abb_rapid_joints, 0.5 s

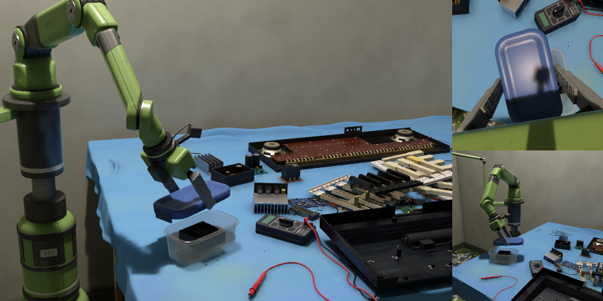R joints 24 67 70 27 60 35, 524 -95 104, 21 48 -85, 96 -28 8, 97. Camera 1101 -1090 593, -42 85 -32, 89 46 3
MoveAbsJ [23.8,67.0,70.4,26.6,59.9,35.4], vmax, fine, tool0;
g_MoveTo 97.1;

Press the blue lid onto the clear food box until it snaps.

MoveAbsJ [27.1,75.8,53.7,24.9,68.0,32.5], vmax, fine, tool0;
g_MoveTo 91.2;
